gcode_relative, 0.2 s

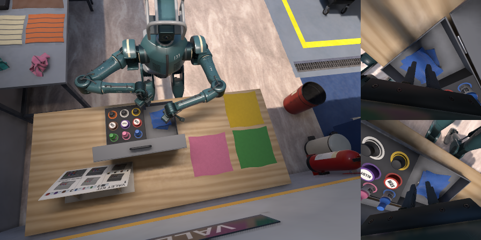R 326 -160 144, 13 7 -99, -65 76 -3, 24. L 423 -21 121, -7 -1 -100, 64 -77 -4, 24. Base. Camera 810 -123 1287, -30 14 -94, 16 98 10

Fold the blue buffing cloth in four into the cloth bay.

T1 G91 G1 X2.0 Y-2.4 Z2.6 A-0.5 B0.7 C6.6 S24.3
T2 G91 G1 X-4.9 Y3.1 Z-6.4 A0.2 B-0.5 C7.3 S24.2
